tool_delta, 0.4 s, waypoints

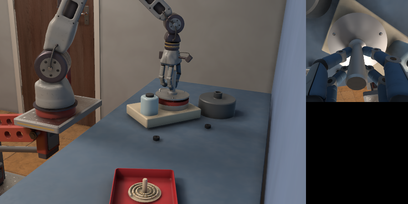R 85 419 1372, -1 100 0, -48 0 -88, 15, tips 18 -15 146, 18 16 146, -18 5 142, -18 -5 142. Camera 551, 1 34 94, 100 -4 0

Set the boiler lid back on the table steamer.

R500500508500501502486t500521490i500469484m500481490r500518490
